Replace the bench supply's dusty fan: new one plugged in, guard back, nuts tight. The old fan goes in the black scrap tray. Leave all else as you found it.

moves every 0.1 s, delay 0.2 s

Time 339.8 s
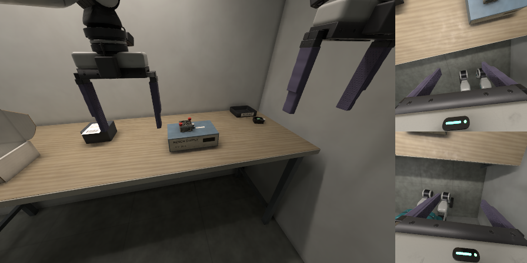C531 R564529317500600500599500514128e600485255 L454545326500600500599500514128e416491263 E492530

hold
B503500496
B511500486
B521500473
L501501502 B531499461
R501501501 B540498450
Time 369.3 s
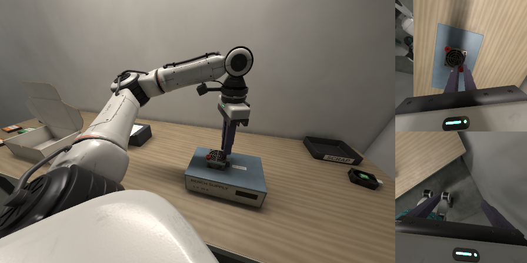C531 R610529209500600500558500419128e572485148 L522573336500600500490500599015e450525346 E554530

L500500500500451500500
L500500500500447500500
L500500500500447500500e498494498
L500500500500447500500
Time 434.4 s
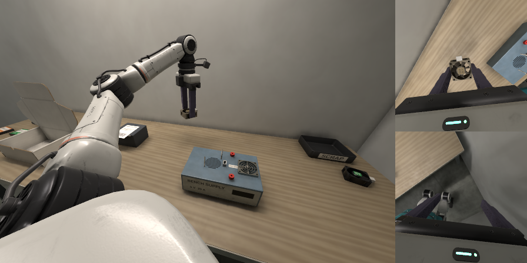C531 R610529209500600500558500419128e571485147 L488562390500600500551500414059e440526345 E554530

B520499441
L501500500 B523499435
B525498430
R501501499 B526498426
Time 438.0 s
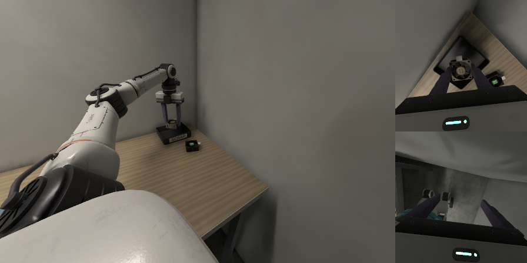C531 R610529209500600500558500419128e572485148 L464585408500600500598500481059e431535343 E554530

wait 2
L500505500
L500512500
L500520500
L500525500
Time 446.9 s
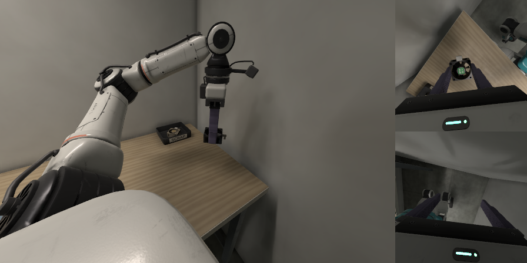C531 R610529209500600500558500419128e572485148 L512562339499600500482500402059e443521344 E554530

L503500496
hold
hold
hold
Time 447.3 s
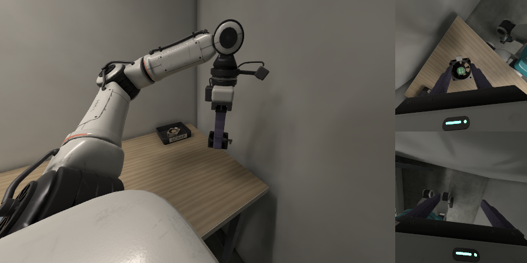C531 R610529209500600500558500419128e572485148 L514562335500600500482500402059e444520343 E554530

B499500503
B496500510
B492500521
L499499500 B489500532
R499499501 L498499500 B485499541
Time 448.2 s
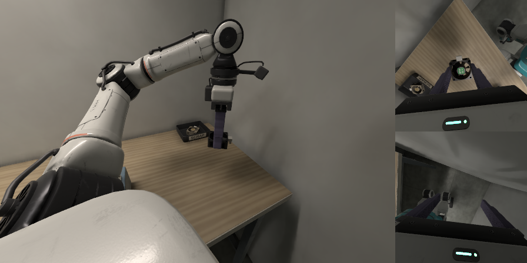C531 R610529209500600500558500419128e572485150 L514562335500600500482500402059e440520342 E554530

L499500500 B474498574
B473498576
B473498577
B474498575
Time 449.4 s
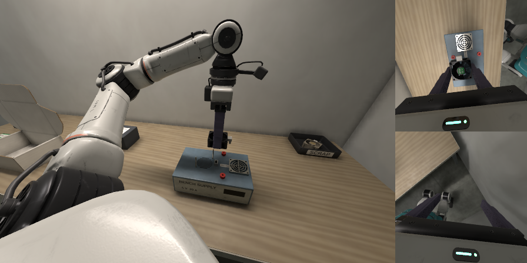C531 R610529209500600500558500419128e572484150 L514562335500600500482500402059e441520343 E554530

L502500499 B498500507
R501500499
hold
hold
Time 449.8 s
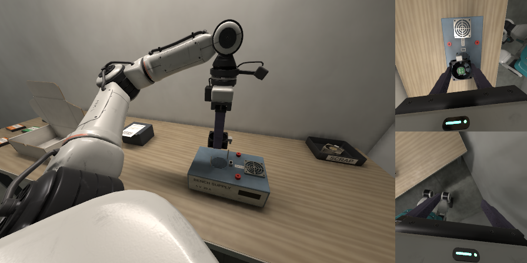C531 R610529209500600500558500419128e572485148 L514562335500600500482500402059e444520344 E554530

hold
hold
L502502496500501500500
L503504492500503500500
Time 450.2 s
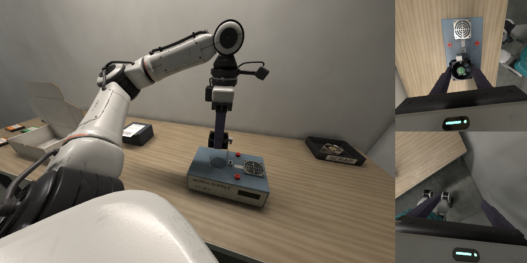C531 R610529209500600500558500419128e572485148 L514562335500600500482500402059e444520343 E554530

L503509492500506500500
L502513494500507500500
L501512497500505500500
L501507499
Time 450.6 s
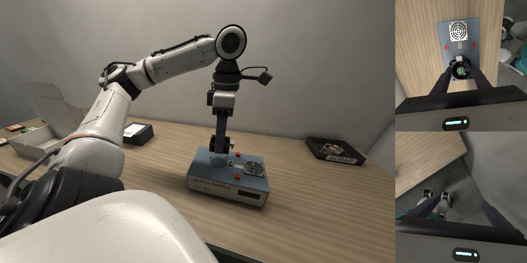C531 R610529209500600500558500419128e572485148 L516566332500600500474500403059e445521344 E554530

L500503500
hold
hold
hold
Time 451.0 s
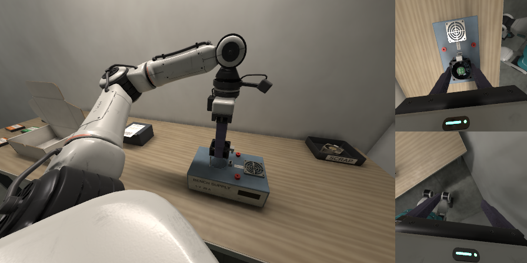C531 R610529209500600500558500419128e572485148 L516568332500600500473500404059e445522344 E554530

hold
hold
hold
L501500500
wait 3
L500501500
L500503500
L500505500
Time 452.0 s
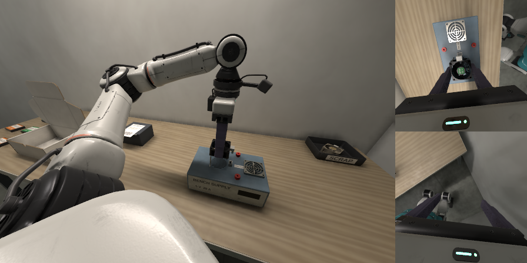C531 R610529209500600500558500419128e572485148 L516569332500600500473500404059e445522344 E554530

L500506500
L500505500
L500505500
hold
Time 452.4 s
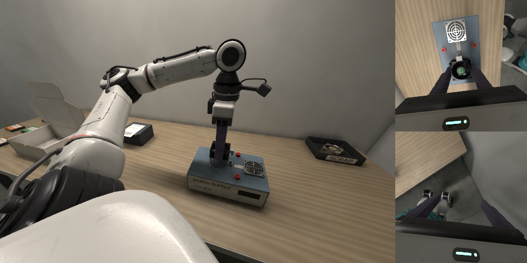C531 R610529209500600500558500419128e572485148 L516571332500600500472500404059e445523344 E554530

hold
hold
L500505500
L500511500
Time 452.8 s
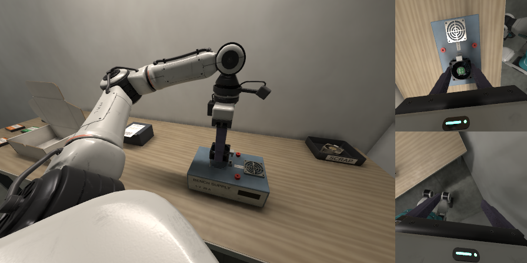C531 R610529209500600500558500419128e572485148 L516572332500600500472500404059e445523344 E554530

L500514500
L500515500
L500514500
L500511500
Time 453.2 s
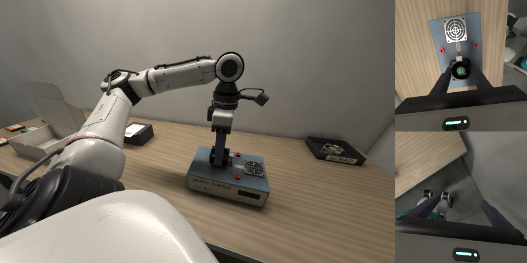C531 R610529209500600500558500419128e572485148 L516578332499600500472500404059e444525345 E554530

L500507500
L500505500
hold
hold
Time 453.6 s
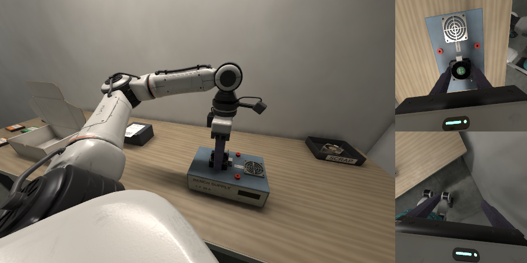C531 R610529209500600500558500419128e572485149 L516581332500600500473500404059e444527345 E554530

L500503500500500500517
hold
hold
hold
hold
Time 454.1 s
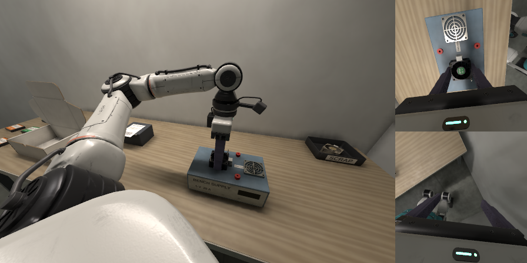C531 R610529209500600500558500419128e572485148 L516581332499600500473500404076e443527345 E554530

hold
L500499500
L500493500
L500486500e501492498
L501476500
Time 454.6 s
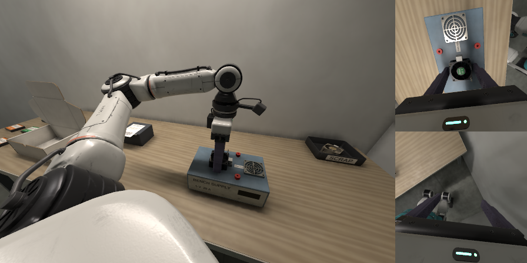C531 R610529209500600500558500419128e572485148 L516581332499600500473500404076e443526345 E554530

L502469499
L509473497
L518481495
L531489491
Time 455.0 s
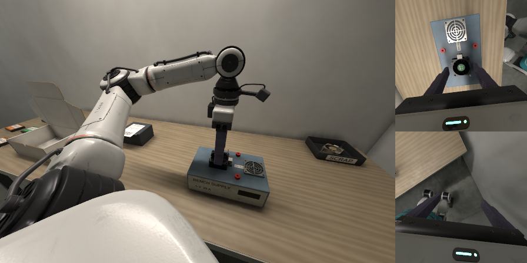C531 R610529209500600500558500419128e572485148 L517570332500600500472500404076e447521344 E554530

L541496488e539483496
L541501489e538486495
L536504490e533491495
L528507492
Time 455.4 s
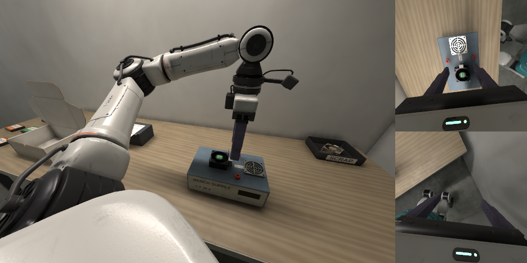C531 R610529209500600500558500419128e572484148 L531566327499600500472500404076e462514343 E554530

L519510495
L511509497
L504507499
L501504500
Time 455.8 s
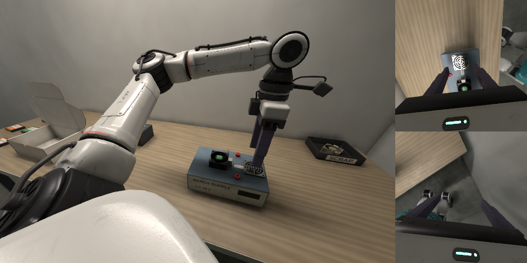C531 R610529209500600500558500419128e572485148 L542569324499600500472500404076e471514341 E554530

hold
hold
hold
hold
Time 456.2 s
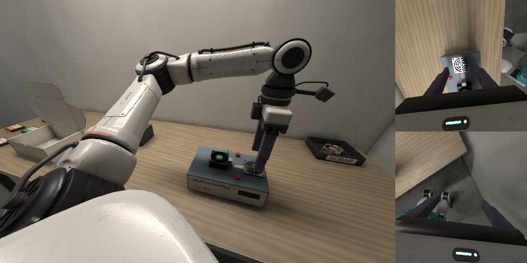C531 R610529209500600500558500419128e572485148 L543571324500600500473500404076e471514342 E554530

L499507500
L499514500
L499520500
L500522500
L500517500500501500500
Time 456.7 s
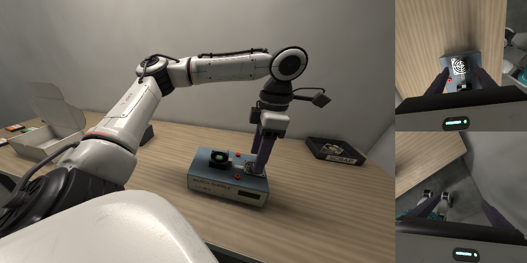C531 R610529209500600500558500419128e572485148 L543576324500600500473500404076e471516343 E554530

L500510500
L500504500
hold
hold
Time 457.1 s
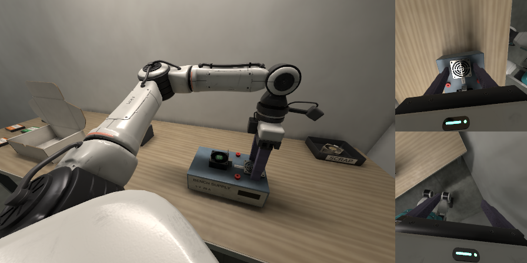C531 R610529209500600500558500419128e572485148 L543582324500600500472500404076e471519344 E554530

hold
hold
L500500500500500500494
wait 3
L500500500500500500494
L500500500500500500494
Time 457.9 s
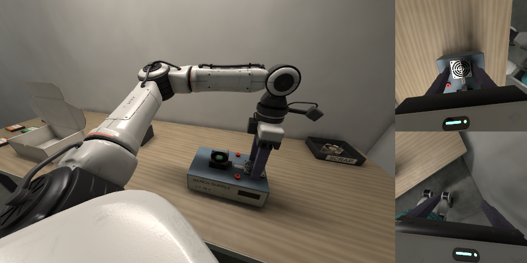C531 R610529209500600500558500419128e572485148 L543582324500600500472500404070e471519344 E554530

L500500500500500500494
L500500500500500500494
L500500500500500500494
hold
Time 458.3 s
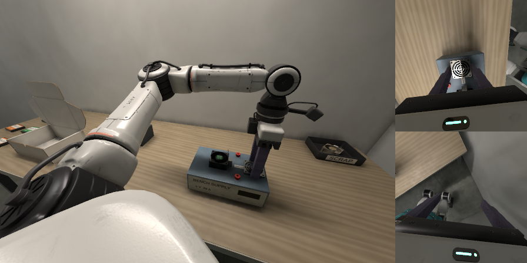C531 R610529209500600500558500419128e572485148 L543582324500600500472500404059e471519344 E554530

L500497500500500500494
L500491500e499494498
L499481500e499490496
L499470500e499488495
L494468501e496489496
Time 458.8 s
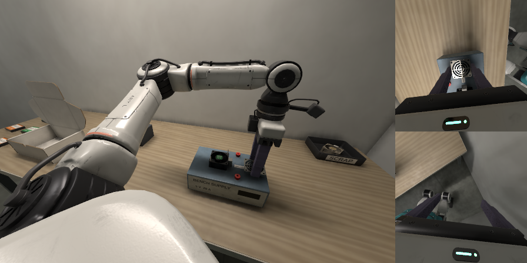C531 R610529209500600500558500419128e572485148 L543577324500600500472500404059e470516343 E554530

L485473504e487493499
L474483508e476499502
L464493511e466506505
L460500511e463511505
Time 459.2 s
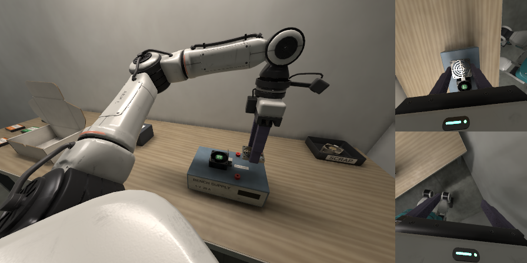C531 R610529209500600500558500419128e572485148 L536565326500600500472500404059e464513342 E554530

L464503510e466513504
L470505509500499501500e472512502
L477506507
L485507504
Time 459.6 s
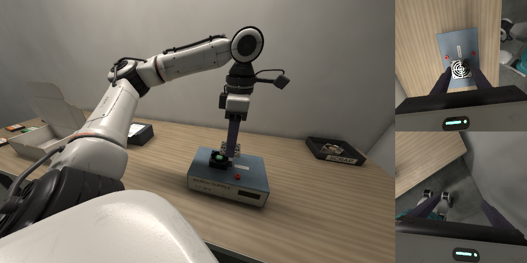C531 R610529209500600500558500419128e572485148 L520566331500600500472500404059e449519344 E554530

L493507502
L497505501
hold
L500501500
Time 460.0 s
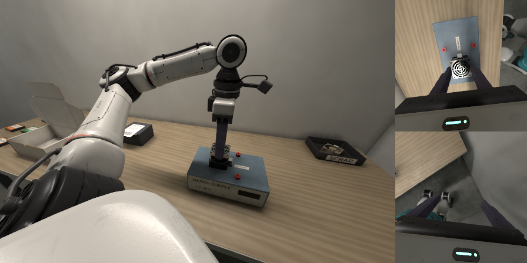C531 R610529209500600500558500419128e572485148 L516569332500600500473500404059e445522344 E554530

hold
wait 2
L501501499
L501503499500501500500
L500504500
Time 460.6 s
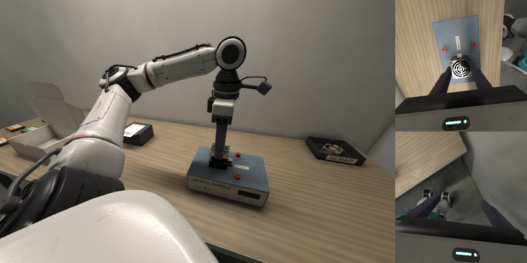C531 R610529209500600500558500419128e572485148 L516569332500600500473500404059e445522344 E554530

L500505500
L500505500
L500504500
hold
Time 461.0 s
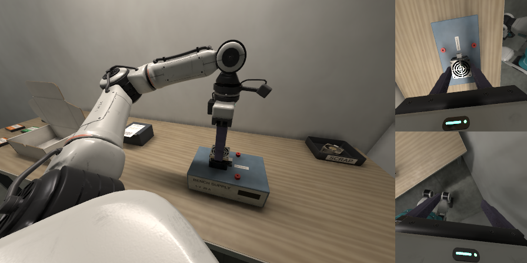C531 R610529209500600500558500419128e572485148 L516571332499600500472500404059e445522344 E554530

hold
hold
L500504500
L500508500
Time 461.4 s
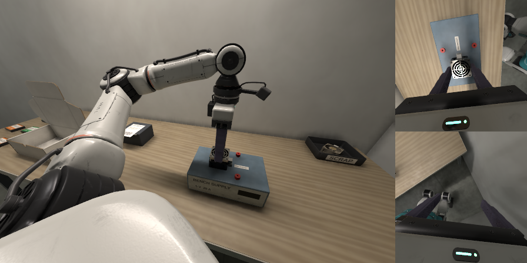C531 R610529209500600500558500419128e572485148 L516572332500600500472500404059e445523344 E554530

L500508500
L500506500
L500503500
hold
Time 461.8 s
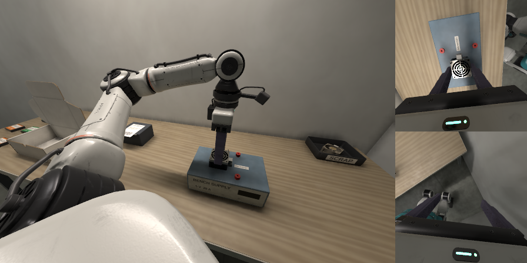C531 R610529209500600500558500419128e572485148 L516575332500600500472500404059e444524345 E554530

hold
L500502500500500500515
hold
hold
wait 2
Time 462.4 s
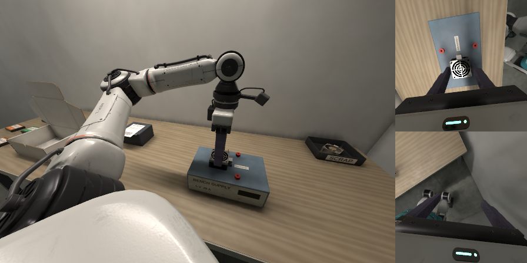C531 R610529209500600500558500419128e572485148 L516576332499600500472500404074e444524345 E554530

hold
L500496500
L500490500
L501483499
L502477497
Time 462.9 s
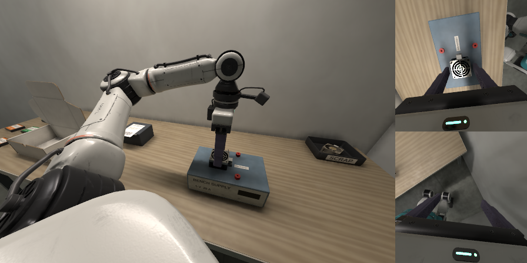C531 R610529209500600500558500419128e572485148 L516574332500600500472500404074e444523345 E554530

L508479488
L516487475e519482497
L521495469e524482496
L521502469e525486496
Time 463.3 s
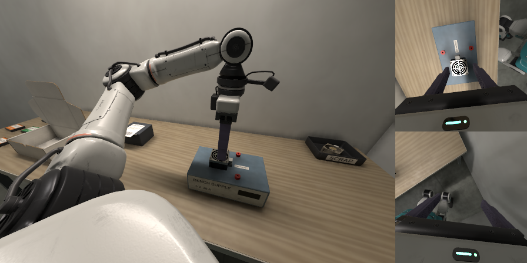C531 R610529209500600500558500419128e572485148 L520565326500600500472500404074e450518344 E554530

L517509475
L509516485
L504516494
L502512499
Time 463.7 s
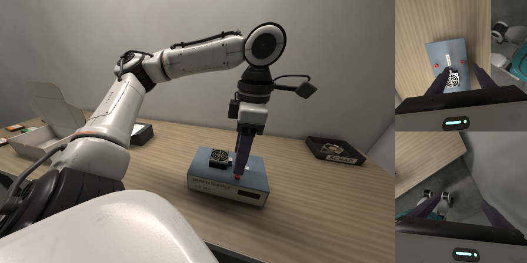C531 R610529209500600500558500419128e571485149 L527569315499600501472500404074e459514343 E554530

L500507499
hold
hold
hold
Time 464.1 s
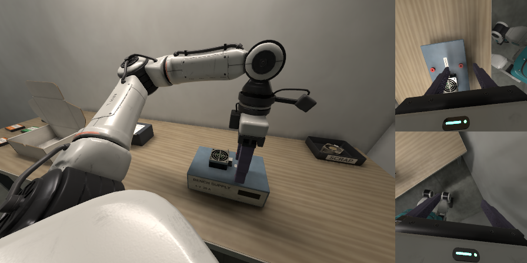C531 R610529209500600500558500419128e572485148 L527572314499600500472500404074e459515343 E554530

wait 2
L500506501500500500460
L500512501500500500460
L500517501500500500460
L500518500500500500468
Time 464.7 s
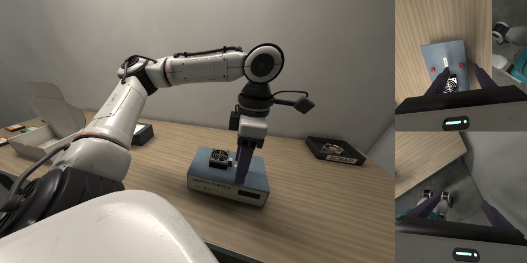C531 R610529209500600500558500419128e572485148 L527575315499600500472500404061e459516344 E554530

L500514500
L500509500
hold
L500501500
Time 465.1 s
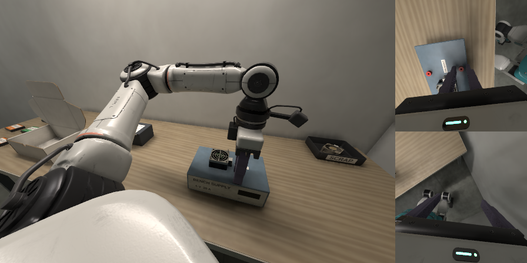C531 R610529209500600500558500419128e572485148 L527581315499600500472500404029e459519345 E554530

hold
hold
hold
L500500500500500500471
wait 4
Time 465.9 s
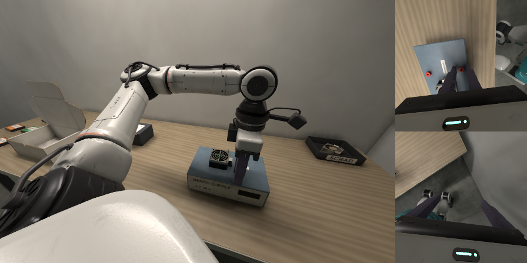C531 R610529209500600500558500419128e572485148 L527581315500600500472500404019e459519345 E554530

hold
L500496500
L500490500e499493498
L500480500e499490497
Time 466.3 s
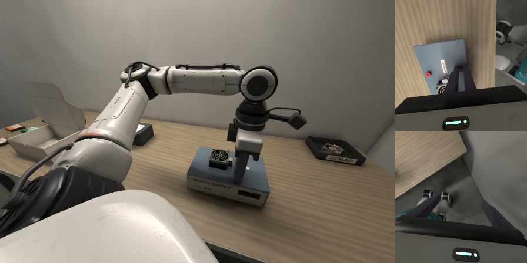C531 R610529209500600500558500419128e572485148 L527581315499600500472500404014e459519345 E554530

L500469500e500487495
L497466502500494500500
L490473506500483500500
L483483512500470500500
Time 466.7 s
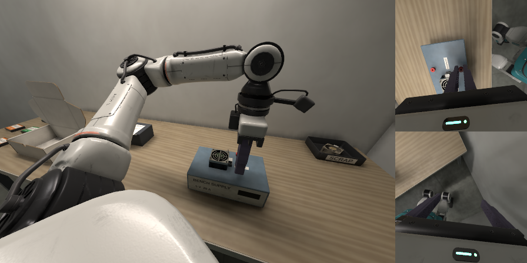C531 R610529209500600500558500419128e572485148 L527569315500600500475500403014e458514343 E554530

L477492515499458500500
L474499517500452500500e471506499
L474502518500451501500e471507498
L477505516500456501500e475510499
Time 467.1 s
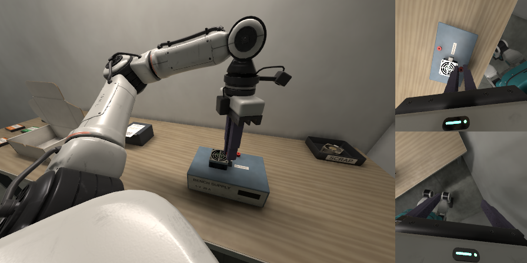C531 R610529209500600500558500419128e572485148 L517564321500600500534500406014e447515342 E554530

L481509512500465501500e479512500
L486510508500477500500
L493509505500489500500
L498506502
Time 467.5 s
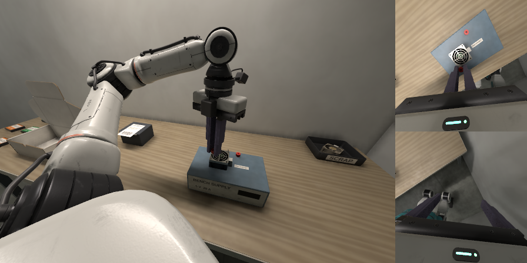C531 R610529209500600500558500419128e572485148 L509568327500600499577499437014e438520342 E554530

hold
hold
hold
hold
hold
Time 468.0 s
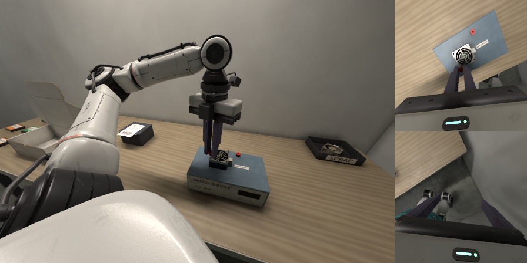C531 R610529209500600500558500419128e572485148 L508569328500600500579500439014e437521342 E554530

L500502500
L500504499
L500505499
L500506500
L500506500
L500506500
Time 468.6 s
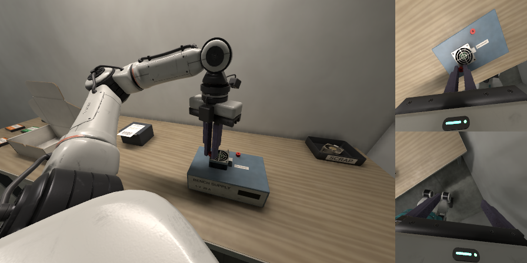C531 R610529209500600500558500419128e572485148 L508571327500600500579500439014e437522342 E554530

L500504500
hold
hold
L500501500500522500500
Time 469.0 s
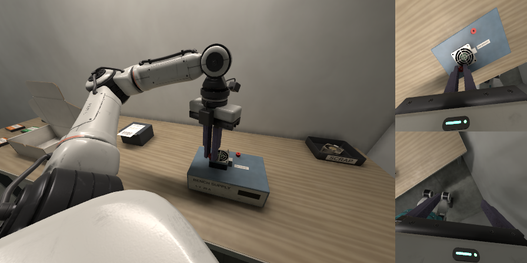C531 R610529209500600500558500419128e572485148 L508573328500600500579500439014e437523343 E554530

L500501500500545500500
L500501500500553500500e501500500
L500501500500554500500
L500501500500554500500
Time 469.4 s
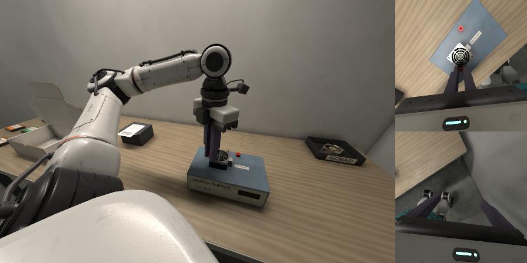C531 R610529209500600500558500419128e572485148 L508573328500600500536500407014e437523343 E554530

L500501500500553500500
L500501500500553500500
L500501500500554500500e501500500
L500501500500554500500
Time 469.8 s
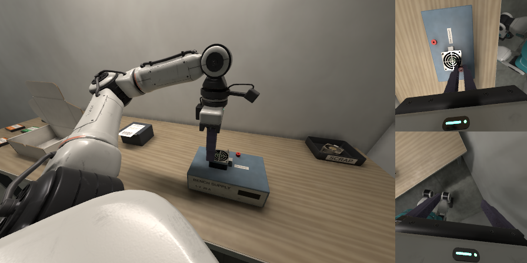C531 R610529209500600500558500419128e572485148 L508573328500600500457500410014e438525344 E554530

L500501500500554500500
L500501500500553500500
L500501500500553500500
L500501500500554500500e500501500
